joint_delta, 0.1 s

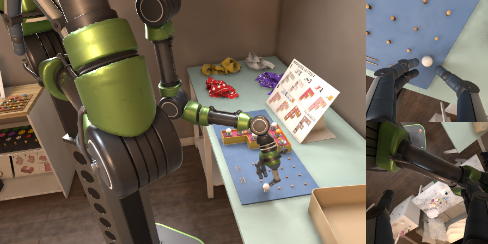R joints 29 79 128 20 115 -14, 234 -344 1599, 0 0 -100, 100 0 0, 126, tips 0 -75 146, 12 74 147, -12 74 147. L joints 6 -4 92 29 -62 127, 480 221 879, -2 2 -100, 79 -62 -3, 29, tips 0 23 145, 12 -23 146, -12 -23 146. Torso joints 791. Base. Camera 624 -626 1736, -42 71 -56, 89 45 -9

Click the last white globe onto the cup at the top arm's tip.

R501500500500500499500 L497500491505511497501t500499500i500500500m500500500 B500500500
